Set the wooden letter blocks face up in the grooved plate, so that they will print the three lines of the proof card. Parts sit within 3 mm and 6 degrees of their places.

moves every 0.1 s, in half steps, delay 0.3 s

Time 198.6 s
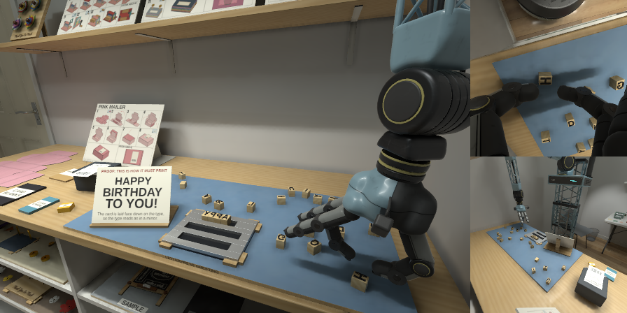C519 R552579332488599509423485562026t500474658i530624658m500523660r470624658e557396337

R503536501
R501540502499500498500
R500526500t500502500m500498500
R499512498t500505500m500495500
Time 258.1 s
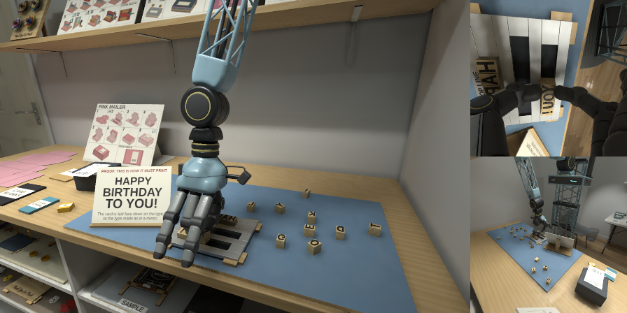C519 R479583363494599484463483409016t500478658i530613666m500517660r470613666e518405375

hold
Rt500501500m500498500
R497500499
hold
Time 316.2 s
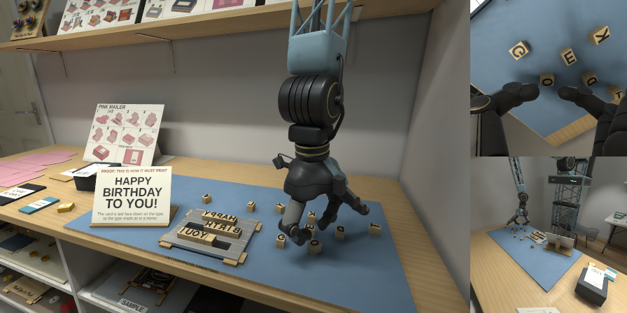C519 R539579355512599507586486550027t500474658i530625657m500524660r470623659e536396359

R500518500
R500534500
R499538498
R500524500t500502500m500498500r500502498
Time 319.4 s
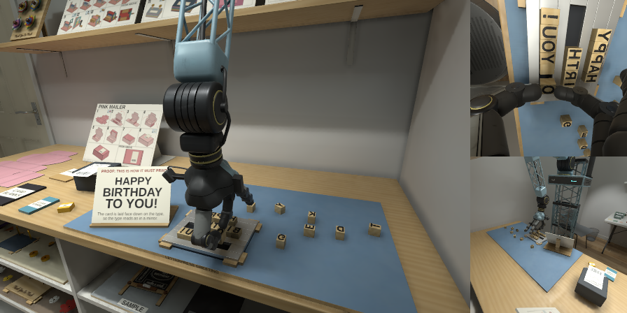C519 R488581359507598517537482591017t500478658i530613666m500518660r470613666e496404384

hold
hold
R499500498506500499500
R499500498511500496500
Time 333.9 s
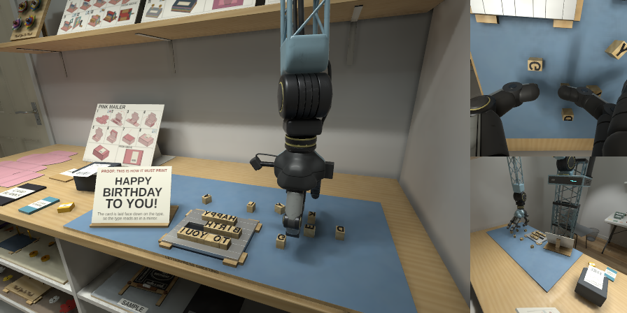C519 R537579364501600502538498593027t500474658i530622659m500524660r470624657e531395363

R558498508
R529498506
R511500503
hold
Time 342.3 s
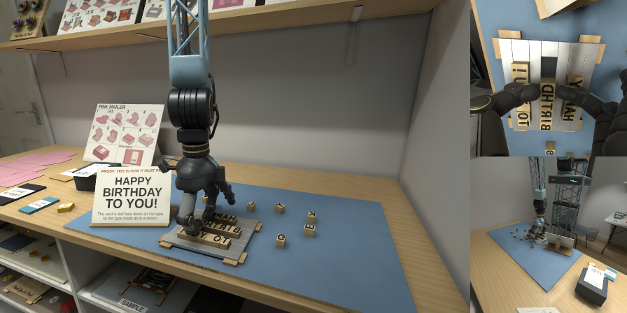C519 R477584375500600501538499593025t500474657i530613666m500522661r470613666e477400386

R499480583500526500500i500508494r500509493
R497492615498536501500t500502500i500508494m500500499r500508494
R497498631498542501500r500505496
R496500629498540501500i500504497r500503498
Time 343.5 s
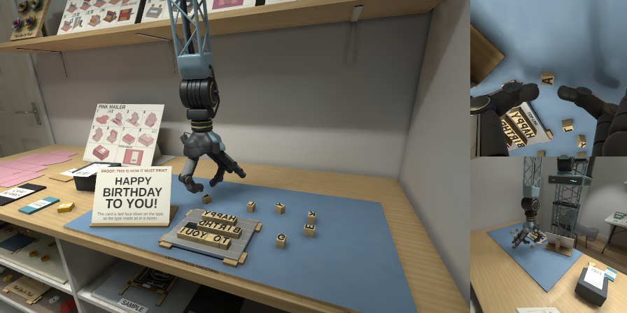C519 R475579413500600500573500569026t500474658i530625657m500523660r470624657e470397386

hold
R502500499
hold
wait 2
R500518500
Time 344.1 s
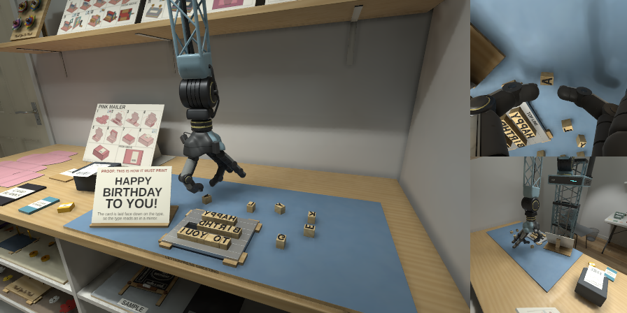C519 R475579413500600500573500569026t500474658i530625657m500523660r470624657e471397386

R500536500
R501538497
R499526498t500502500m500499500
R500512500t500505500m500495500
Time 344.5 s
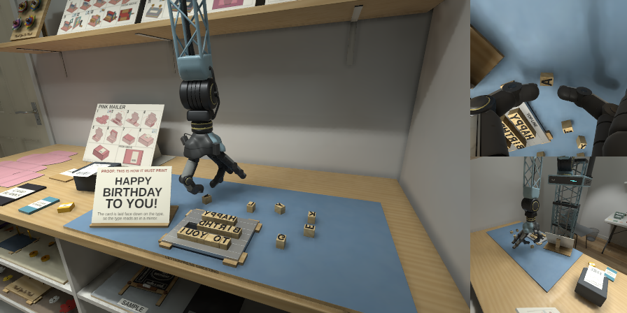C519 R475582413500600500573500569026t500474658i530625657m500523660r470624657e471401387

hold
Rt500504500m500495500
Rt500503500m500496500
Rt500503500m500497500
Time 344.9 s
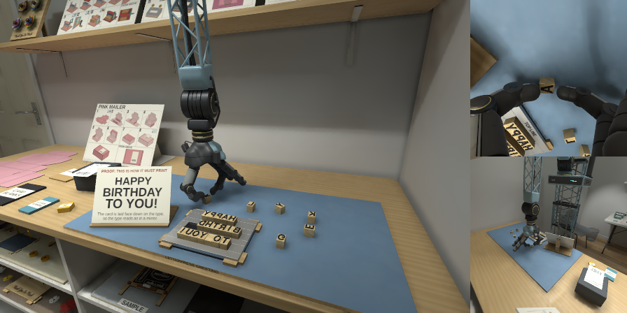C519 R475586413500600500573500569020t500477658i530625657m500520660r470624657e471404388

Rt500500499i500499501m500498499r500499501
Ri500497503r500496503
Ri500495504r500495504
Rt500502499i500495504m500497499r500495504
Ri500496503r500494505
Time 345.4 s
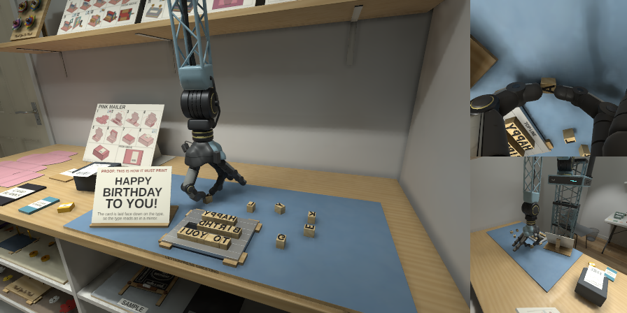C519 R475586413500600500573500569016t500478658i530624657m500518660r470624658e471404388

Ri500495504r500494505
Ri500494504
R500496500r500498501
R500480500
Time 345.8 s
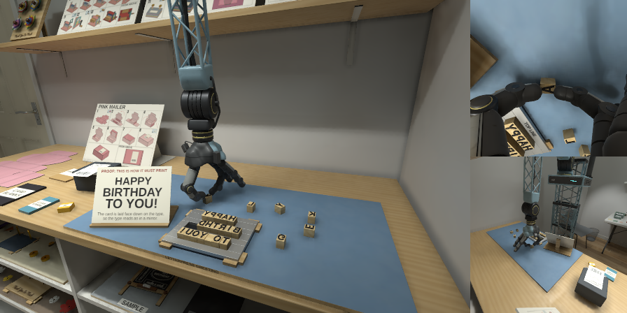C519 R475586413500600500573500569016t500478658i530618663m500518660r470616664e471404388

R501460497500504500500
R508440491500518500500r500499500
R514434480500536500500
R522454469501560497500
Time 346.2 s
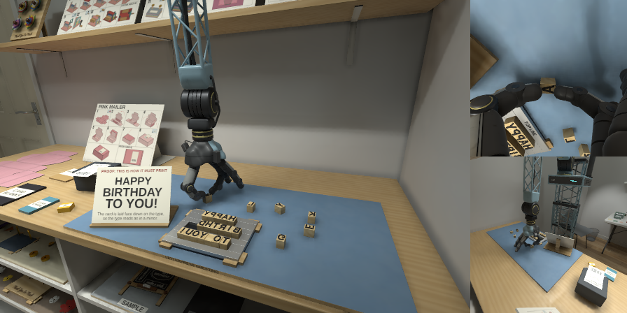C519 R475583413500600500573500569016t500478658i530613666m500518660r470614666e471400387

R527480459501580497500
R526498453500592496500
R523500452500596496500
R513500451500598496500
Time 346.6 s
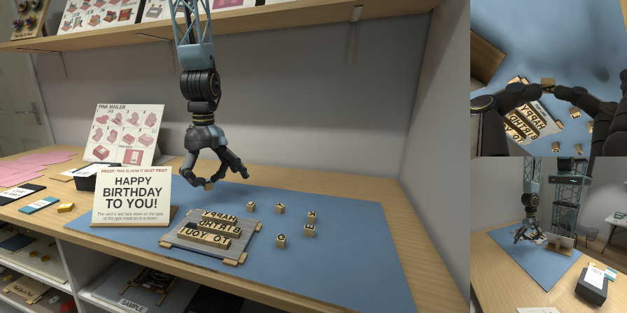C519 R479573408501600501590499543016t500478658i530613666m500518660r470612666e471391384

R508500454499598494500
R502500455497598495500
R496500456497598495500
R488500456495598496500
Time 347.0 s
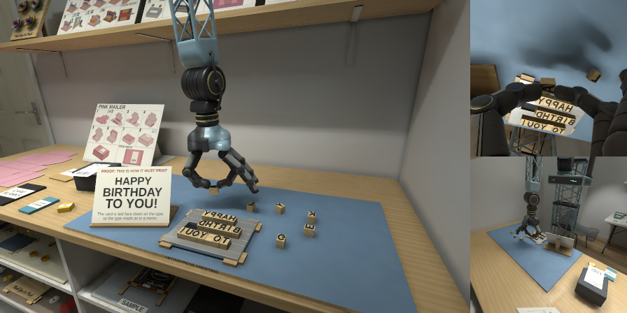C519 R483573398504600499597496475016t500478658i530613666m500518660r470612666e468390384

R484500456496596498500
R476500458496596498500e463504500
R473500458495596499500
R465502460495594499500
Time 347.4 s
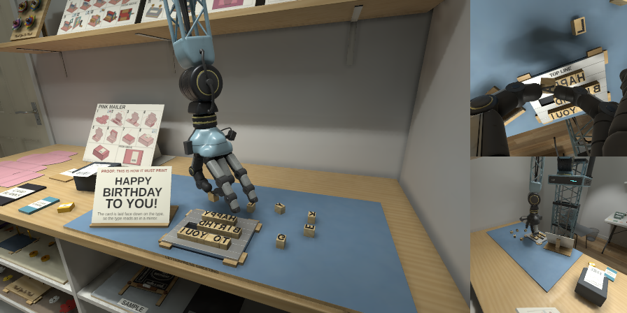C519 R481573389504600494557493418016t500478658i530613666m500518660r470612666e461390384

R460506463496588500500
R468522472496570500500
R479538480497550502500
R489540488498526501500
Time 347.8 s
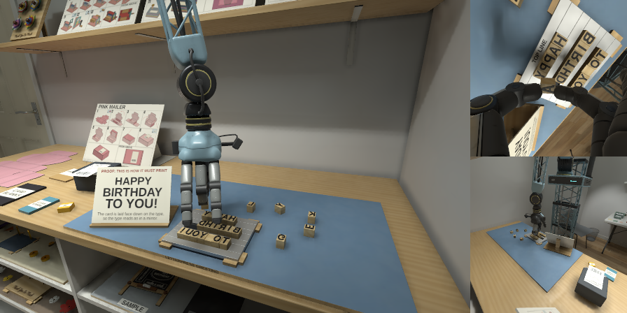C519 R475573381499599490492490401016t500478658i530613666m500518660r470612666e455391384

R494530494
R499516498
hold
hold
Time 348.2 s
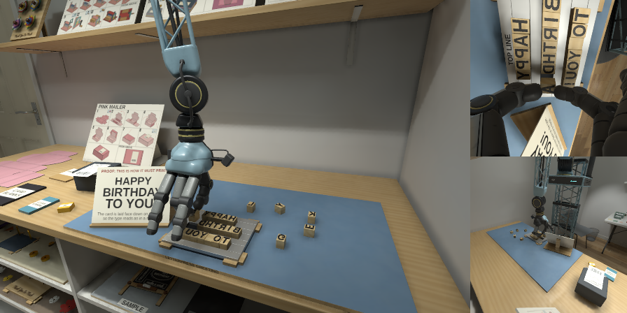C519 R471580378495599489462488408016t500478658i530613666m500518660r470612666e460397387

hold
hold
R503502501498500501500
R505506501497500502500
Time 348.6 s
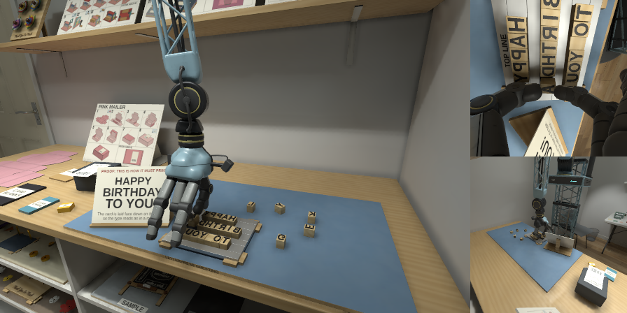C519 R471581377495599489462488408016t500478658i530613666m500518660r470612666e461398387

R507506500
R506506499
R504504500
R501504502
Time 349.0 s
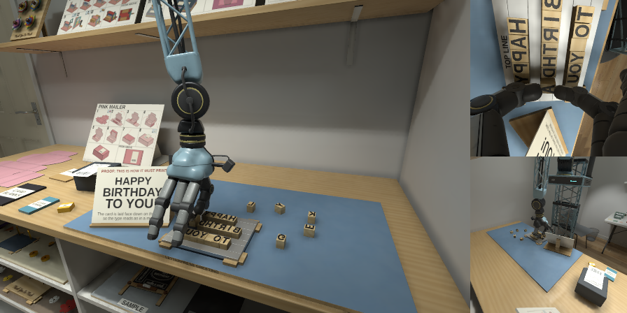C519 R471582378494599487463486408016t500478658i530613666m500518660r470612666e457399387

R498504504504500500500e519500501
R498506504508500498500e532498500
R504500500498500501500e491502501
R504498500494500501500e475504501
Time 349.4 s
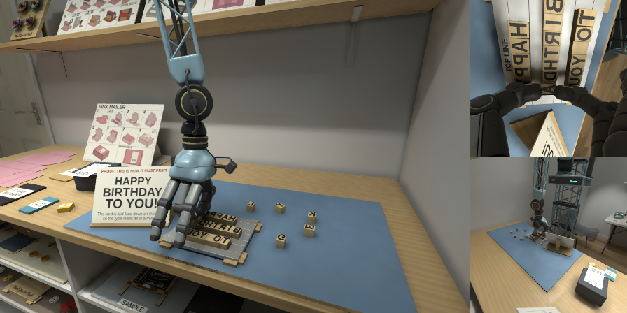C519 R472583378494599487463486408017t500479658i530613666m500518660r470612666e459400387

Re478504501
hold
hold
hold
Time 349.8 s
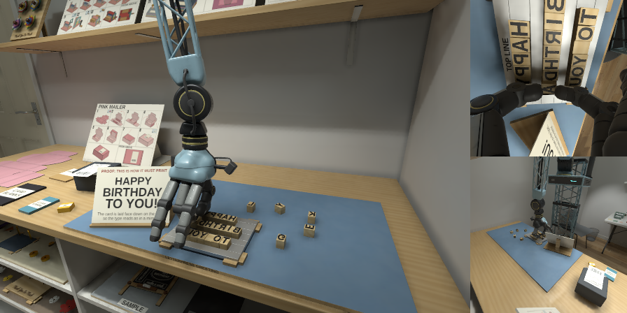C519 R472583378494599487463486408016t500479658i530613666m500519660r470612666e457400388

R498494501
R498490501
R494490501
R489494502
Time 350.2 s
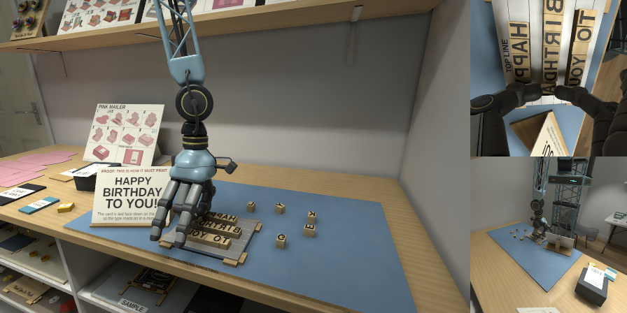C519 R472583378494599487463486408016t500479658i530613666m500518660r470612666e457400388

R491498501
hold
hold
hold
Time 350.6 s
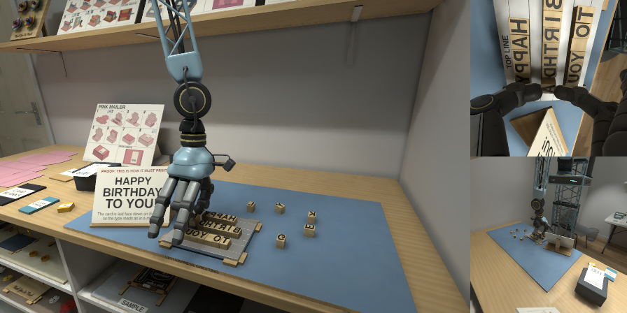C519 R470581378494599487463486408016t500479658i530613666m500518660r470612666e455399387

hold
R503502498
R507504496
R508506498502500499500
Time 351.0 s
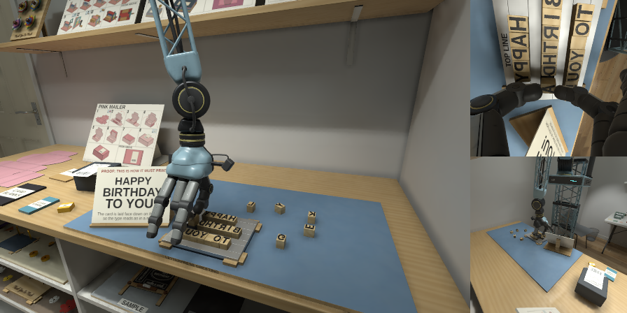C519 R470581378494599487463486408016t500479658i530613666m500518660r470612666e455399387

R506506499
R504504500
R503504501e487506501
R498504497502500499500e462510501
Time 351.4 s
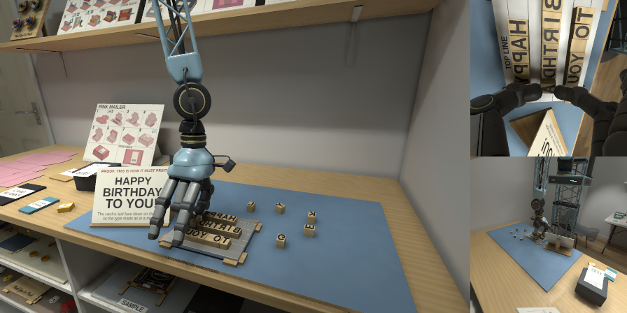C519 R472582378495599488463487408016t500479658i530613666m500518660r470612666e459399387

R496506493505500497500e445514501
R498506497510500497500e436514500
R501506497511500496500
R501504497515500494500e406526494
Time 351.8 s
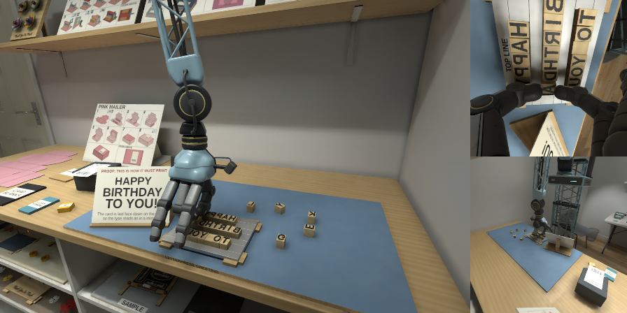C519 R472583377495599489463488408016t500479658i530613666m500518660r470612666e453401388

R501502497512498493500
R502502499
hold
hold
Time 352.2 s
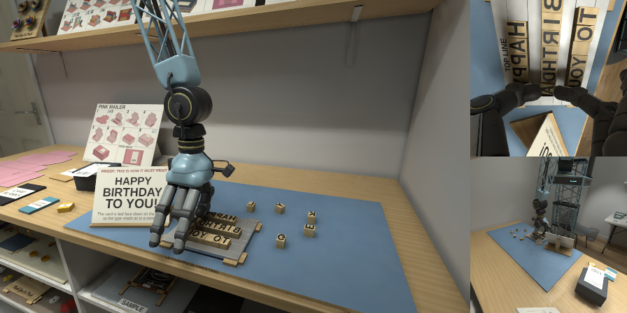C519 R472584377498600497462497408017t500478658i530613666m500517659r470612666e438404387

hold
Rt500502499m500499500
R500502500t500501500m500499500
Rt500499500m500501500
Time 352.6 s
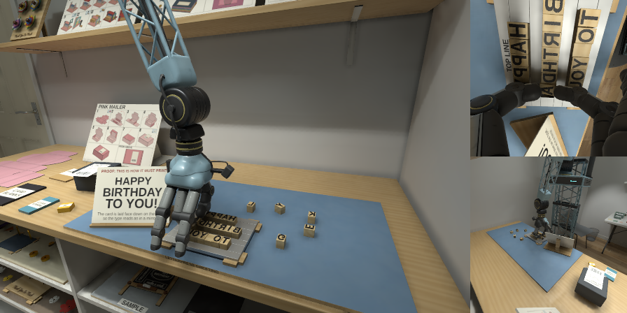C519 R472584377500600498463498407017t500478658i530613666m500517660r470612666e436405386

hold
Rt500498500m500502500
Rt500498500m500502500
Rt500495500m500504500
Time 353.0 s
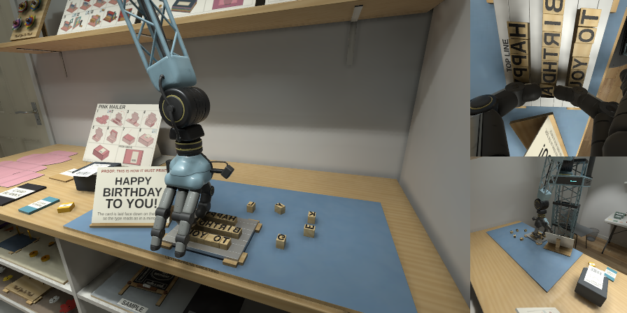C519 R472584377500600498463498407017t500477659i530613666m500518660r470612666e436405387

Rt500494500
hold
Rt500501500i500511491m500499500r500510493
R500486500t500504499i500510492m500498499r500511492
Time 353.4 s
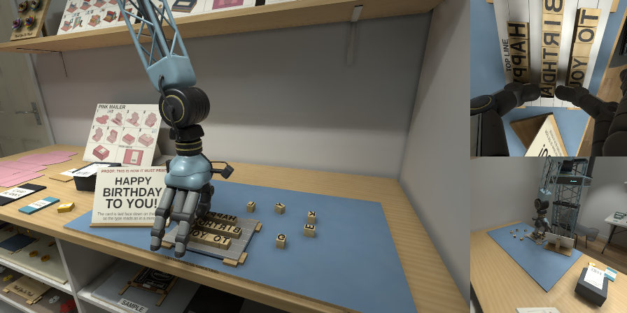C519 R472584377500600498463498407023t500475658i530613666m500521660r470612666e436406386

R500466500i500504497r500505497
R500442500500496500500t500503500i500498502r500497503
R502428499501486502500t500499501i500502499m500501501r500501500
R500438500499464503500t500499501i500505497m500500501r500504496
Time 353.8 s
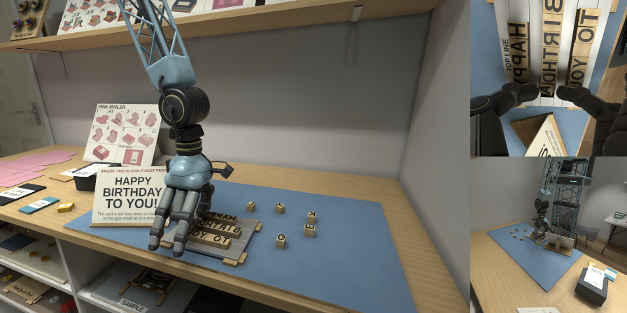C519 R472582377500600498463498407023t500475657i530621659m500521659r470621660e436402386

R500466500498438504500t500501500i500501500m500498500r500503497
R501490502495416503500t500501500i500501499m500500501r500504496
R502498503493400504500i500501499r500503497
R499500503493394504500t500501500m500501500r500503497e451520496
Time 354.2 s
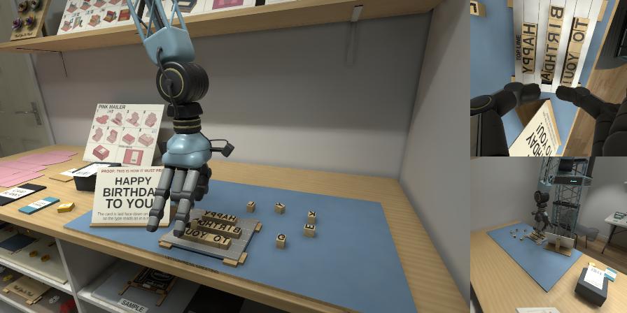C519 R472570377499600499479498402022t500476658i530624658m500521660r470621660e437391382

R500504500493394504500
R498516501494398501500r500503497e445534497
R499532503494404501500r500503497e450546501
R500538500496424500500r500503497e458550503
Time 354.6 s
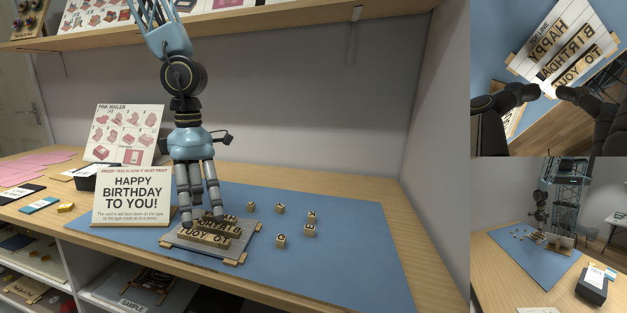C519 R472569377499600493548495413021t500477658i530624657m500521660r470619662e428394381

R500532500497448499500r500503497
R502518499499474498500r500504496
R500508500
Rr500506495
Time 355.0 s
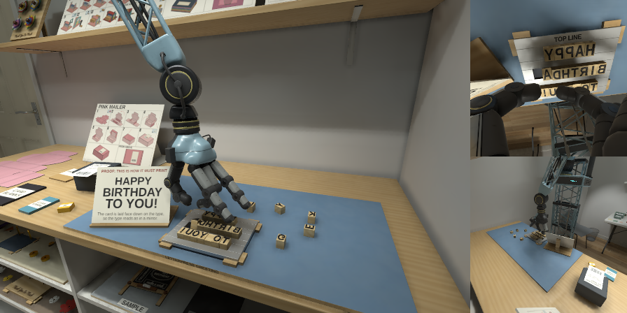C519 R472575377503599490590493457021t500477658i530625657m500521660r470616664e420403381

hold
R500500500500500500500
R501512502498500501500r500505496
R502532503494502501500r500505496
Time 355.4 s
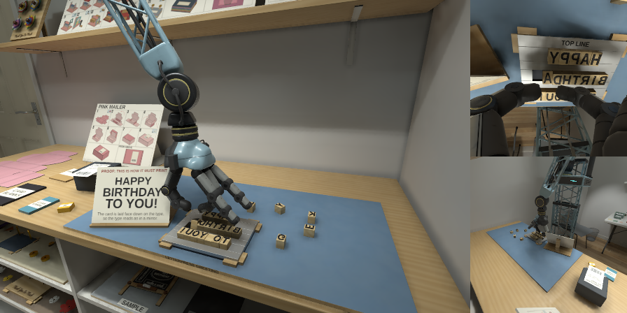C519 R472577377505599490593492464021t500477658i530625657m500521660r470617664e419404381

R502538503r500505496
R500530500r500504496
R499516498t500504500m500496500r500503497
Rt500505500m500495500
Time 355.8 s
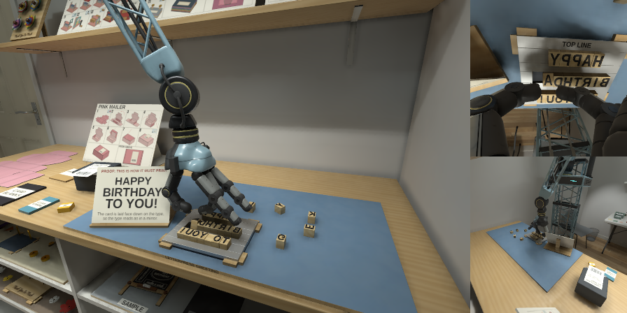C519 R472581378504599487593492463021t500477658i530625657m500521660r470621660e420409383

hold
Rt500504500m500496501
Rt500503500m500496500
Rt500499500m500499500
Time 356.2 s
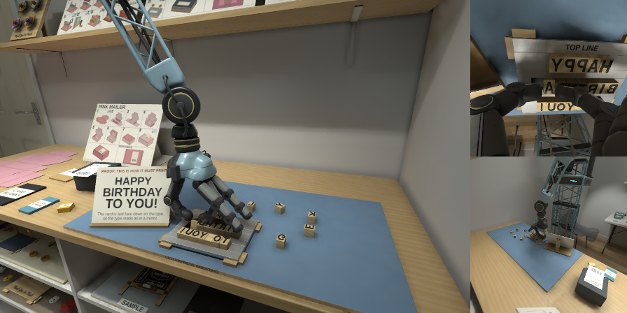C519 R472584378504599487593492463013t500480658i530625657m500517660r470624657e421411384

Rt500500499i500497502m500498499r500497503
Ri500495504r500494505
Rt500502499i500494505m500497499r500493506
Ri500494505
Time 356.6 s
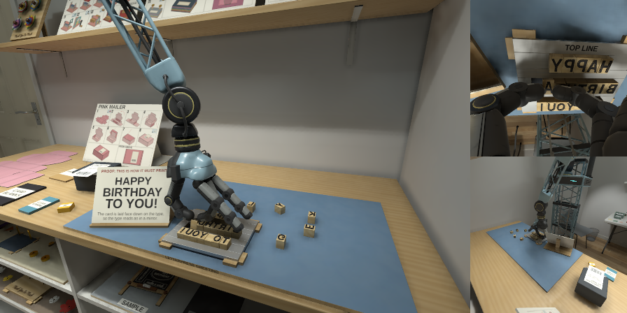C519 R472584378504599487593492463011t500481658i530625657m500515660r470625657e421410384

Ri500494505r500495504
Ri500495504
hold
R500486500
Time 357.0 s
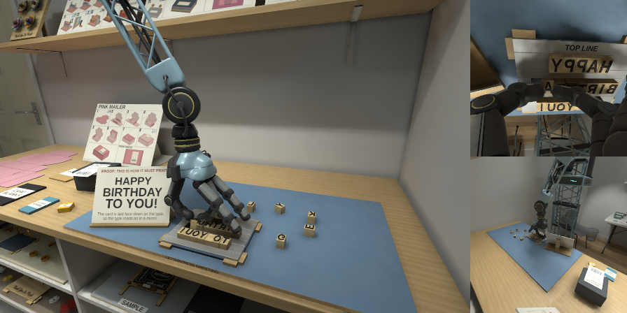C519 R472584378504599487593492463011t500481658i530618663m500515660r470618663e421411384

R500468500e494472490
R503448501e491456484
R503438501e491448480
R511452515e495462487
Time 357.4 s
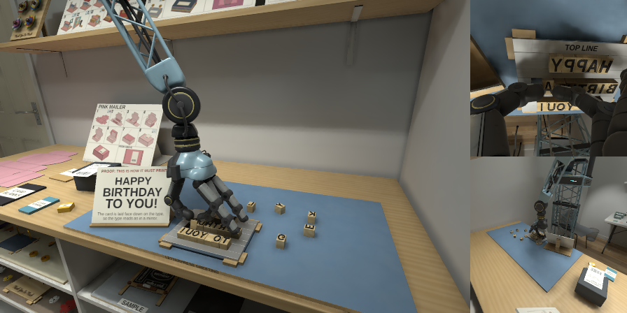C519 R472582378504599487593492463011t500481658i530614666m500515660r470615665e420408383

R522478531500496500500e503490498
R541496559504482500500e519506510
R562500584511462498500e541506516
R561500582513452499500e556496516
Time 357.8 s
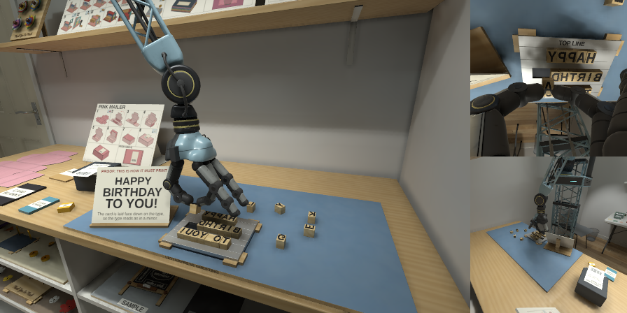C519 R473572379504599488593492463011t500481658i530614666m500515660r470615665e419400380

R548500563516454500500e552494514
R534498547517456502500e518508508
R531498542515456503500e477534504
R529502539515454503500e453558502
